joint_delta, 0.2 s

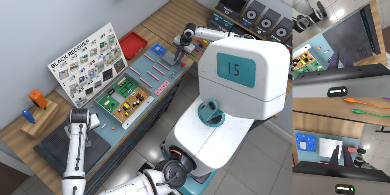R joints 86 76 -96 97 88 -80 -71, 427 -450 43, 0 0 -100, -100 -4 0, 18. L joints 107 67 -102 114 95 -86 28, 429 313 144, 8 -3 -100, 30 95 0, 19. Torso joints 337. Base. Camera 108 455 1109, 23 -44 -87, -75 -65 14

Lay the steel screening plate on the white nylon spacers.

R500500500500500500495482 B500500500
